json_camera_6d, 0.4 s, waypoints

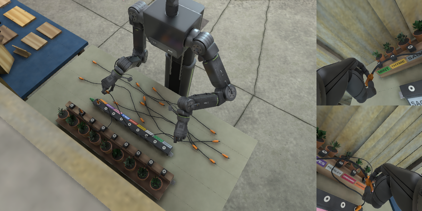R -299 -73 1326, -28 65 70, -71 36 -61, 3, tips 15 28 90, 16 50 91, 6 38 52, -9 36 47, -18 35 43. L 95 177 1185, -4 67 74, 25 -71 65, 3, tips 15 -28 90, 16 -49 91, 5 -38 52, -8 -36 47, -18 -35 43. Base. Camera 1314, 0 -50 -87
{"right": {"position": [-0.299, -0.073, 1.326], "rotation": [0.649, 0.671, -0.358, -0.706, 0.356, -0.613], "gripper": 0.003, "thumb": [0.015, 0.028, 0.090], "index": [0.016, 0.050, 0.091], "middle": [0.006, 0.038, 0.052], "ring": [-0.009, 0.036, 0.047], "little": [-0.018, 0.035, 0.043]}, "left": {"position": [0.095, 0.177, 1.185], "rotation": [-0.968, -0.209, 0.141, 0.250, -0.714, 0.654], "gripper": 0.003, "thumb": [0.015, -0.028, 0.090], "index": [0.016, -0.049, 0.091], "middle": [0.005, -0.038, 0.052], "ring": [-0.008, -0.036, 0.047], "little": [-0.018, -0.035, 0.043]}, "base": [0.000, 0.000, 0.000]}

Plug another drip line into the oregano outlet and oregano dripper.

{"right": {"position": [-0.299, -0.072, 1.326], "rotation": [0.649, 0.671, -0.358, -0.706, 0.356, -0.612], "gripper": 0.000, "thumb": [0.016, 0.034, 0.087], "index": [0.016, 0.046, 0.089], "middle": [0.006, 0.038, 0.052], "ring": [-0.009, 0.036, 0.047], "little": [-0.018, 0.034, 0.043]}, "left": {"position": [0.095, 0.178, 1.185], "rotation": [-0.968, -0.210, 0.141, 0.250, -0.714, 0.653], "gripper": 0.000, "thumb": [0.016, -0.034, 0.087], "index": [0.016, -0.044, 0.089], "middle": [0.005, -0.038, 0.052], "ring": [-0.009, -0.035, 0.047], "little": [-0.017, -0.034, 0.043]}, "base": [0.000, 0.000, 0.000]}
